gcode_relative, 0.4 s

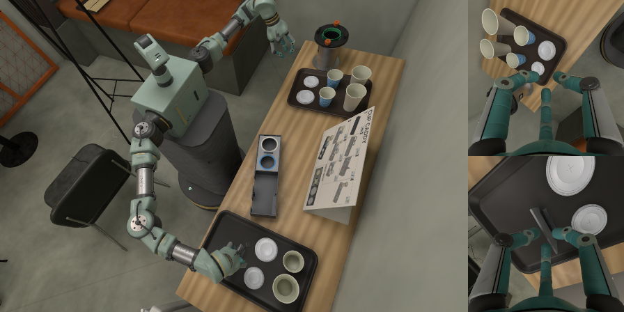R 533 -467 89, 0 21 -98, 51 -84 -18, 24, tips 0 -20 147, 17 10 146, -17 10 146. L 382 415 293, 41 0 -91, -45 -87 -20, 27, tips 0 22 147, 19 -11 146, -19 -11 146. Base. Camera 706 -468 1130, -32 33 -89, 88 45 -15

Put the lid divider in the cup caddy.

T1 G91 G1 X-1.3 Y1.6 Z-9.3 A0.0 B0.0 C0.0 S24.2
T2 G91 G1 X0.0 Y0.0 Z0.0 A0.0 B0.0 C0.0 S27.7
